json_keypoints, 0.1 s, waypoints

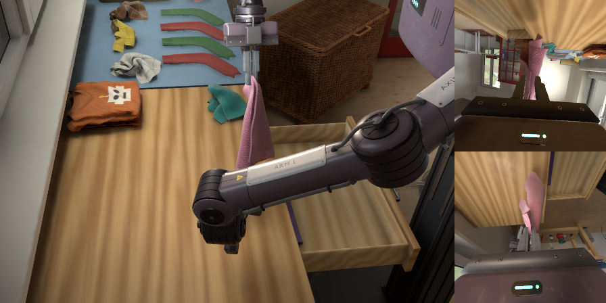R 450 -86 1121, 0 42 -91, -100 0 0, 3. L 483 69 979, -34 -89 -30, 94 -35 -3, 19. Base. Camera 645 842 1717, -12 -75 -65, -99 13 3
{"right": {"points": [449.8, -136.6, 1229.6, 461.1, -85.8, 1120.9, 438.1, -85.9, 1120.9]}, "left": {"points": [524.4, 176.1, 1014.4, 501.2, 62.3, 978.3, 465.1, 75.9, 979.4]}, "base": [0.0, 0.0, 0.000]}

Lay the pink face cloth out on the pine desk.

{"right": {"points": [448.5, -136.2, 1229.5, 459.3, -85.0, 1121.1, 439.3, -84.9, 1121.0]}, "left": {"points": [529.0, 141.7, 1020.3, 497.6, 29.8, 984.7, 462.5, 45.9, 985.9]}, "base": [-0.1, 0.0, 0.000]}
